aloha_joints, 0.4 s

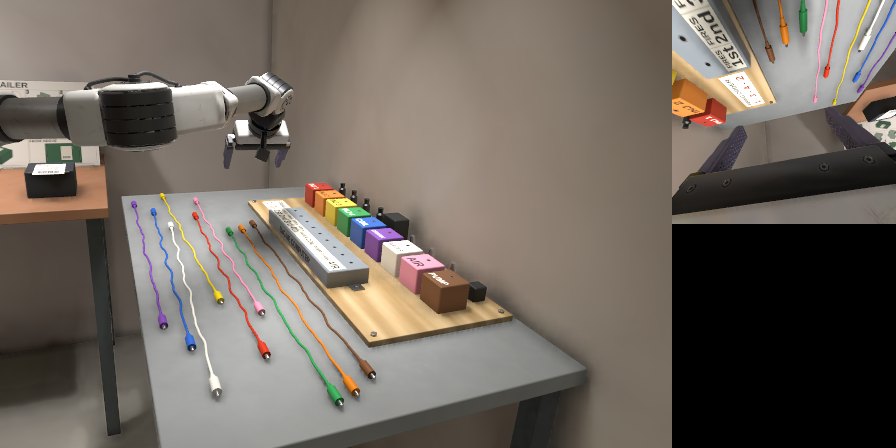R joints 18 96 -90 88 -55 62 132, 691 386 162, -24 60 -76, -93 -37 1, 110. Torso joints 629. Base. Camera 839 -816 443, 4 94 -33, 100 -2 6
[0.309, 1.673, -1.564, 1.540, -0.963, 1.075, 2.302, 1.00, 0.629, 0.000, 0.000, 0.000]

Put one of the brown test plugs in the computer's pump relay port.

[0.310, 1.635, -1.605, 1.547, -0.991, 1.037, 2.282, 0.64, 0.629, 0.000, 0.000, 0.000]
